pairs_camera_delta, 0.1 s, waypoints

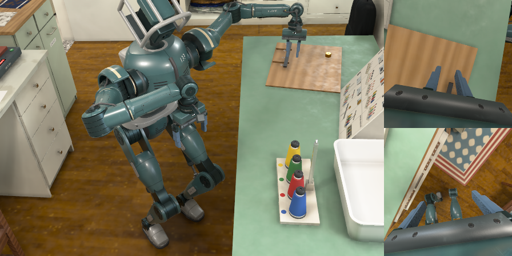R -3 27 1484, 7 77 63, -75 46 -47, 110. L 484 -354 2025, -1 92 39, -96 -11 24, 34. Base. Camera 1168, -7 -77 -63

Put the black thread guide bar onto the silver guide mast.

R: position x=+0 y=+0 z=+0 | L: position x=+3 y=-18 z=+28 rotation rx=+2.1 ry=+0.6 rz=-0.5 | base forward=+0 left=+0 turn_left=+0.0
